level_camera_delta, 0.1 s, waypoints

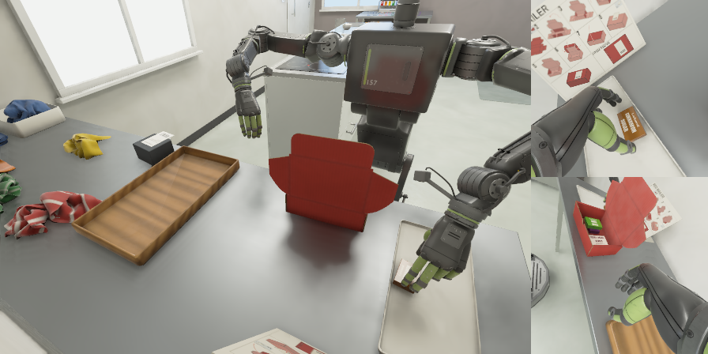R -63 428 844, 0 100 2, 29 2 -96, 40, tips 15 19 124, 21 74 126, 4 74 126, -13 74 122, -27 76 110. L 309 538 350, -14 98 11, 59 0 81, 84, tips 15 3 125, 24 -96 126, 7 -96 125, -10 -40 66, -21 -39 60. Base. Camera 1450, -3 60 80, 100 6 0

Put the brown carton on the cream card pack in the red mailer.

R500500500500500501499t500500500i500499500r500500500l500500500 L499525500500500500499t500499500i500502500m500501500r500500500l499500500 B500500500
